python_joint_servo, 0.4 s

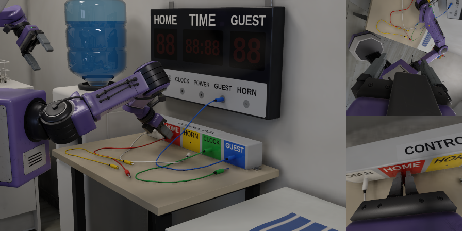R joints 124 46 41 98 38 72 78, 645 -365 846, 60 -42 -68, -57 -82 1, 12. L joints 156 21 35 78 46 -103 42, 462 62 1151, -21 -67 -71, -19 -69 70, 94. Torso joints 602. Camera -1030 -910 1305, 93 29 -21, 30 -95 0
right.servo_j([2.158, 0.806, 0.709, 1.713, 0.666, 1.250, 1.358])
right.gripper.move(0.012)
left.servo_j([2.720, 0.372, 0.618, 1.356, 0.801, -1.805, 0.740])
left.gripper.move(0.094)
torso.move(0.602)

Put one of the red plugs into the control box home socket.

right.servo_j([2.135, 0.797, 0.712, 1.674, 0.646, 1.223, 1.371])
right.gripper.move(0.000)
left.servo_j([2.708, 0.364, 0.620, 1.341, 0.803, -1.809, 0.742])
